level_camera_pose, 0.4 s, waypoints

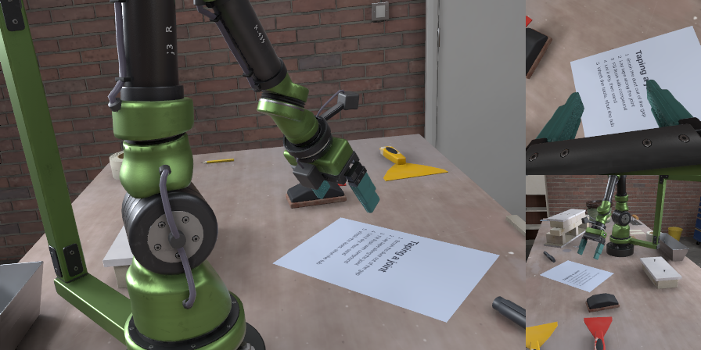R 102 313 764, 41 82 41, 69 1 -72, 88. Camera 424, -3 33 94, 100 10 0
R526578441541582541569501428088

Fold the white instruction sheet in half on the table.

R538585434538581545576500434087
